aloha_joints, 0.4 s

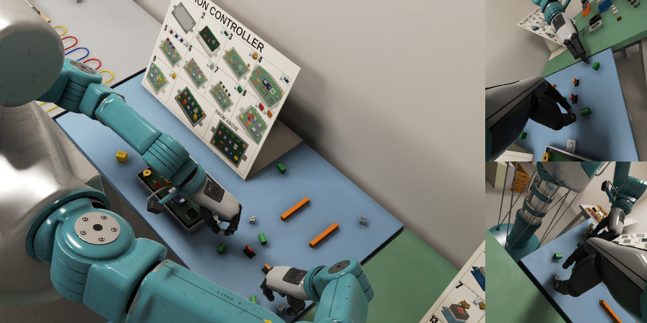R joints 75 70 -108 95 127 -51 -102, 344 -317 838, 0 4 -100, -19 98 4, 18, tips 15 24 124, 16 70 125, 6 44 74. L joints 52 8 -85 100 24 -63 38, 358 -123 856, 2 -3 -100, -58 81 -3, 0, tips 15 -36 124, 16 -57 125, 7 -44 66. Torso joints 351. Base. Camera -57 -648 1917, 42 47 -78, 76 -65 1
[0.905, 0.139, -1.484, 1.745, 0.422, -1.103, 0.671, 0.00, 0.015, -0.036, 0.124, 0.016, -0.057, 0.125, 0.007, -0.044, 0.066, 1.310, 1.213, -1.879, 1.661, 2.217, -0.895, -1.772, 0.19, 0.015, 0.024, 0.124, 0.016, 0.070, 0.125, 0.006, 0.044, 0.074, 0.351, 0.000, 0.000, 0.000]

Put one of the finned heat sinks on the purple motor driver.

[0.737, 0.324, -1.361, 1.978, 0.093, -1.490, 1.152, 0.00, 0.016, -0.048, 0.120, 0.018, -0.046, 0.121, 0.007, -0.044, 0.063, 1.344, 1.195, -1.939, 1.641, 2.246, -0.871, -1.799, 0.19, 0.015, 0.024, 0.124, 0.015, 0.070, 0.125, 0.006, 0.043, 0.074, 0.351, 0.000, 0.000, 0.000]
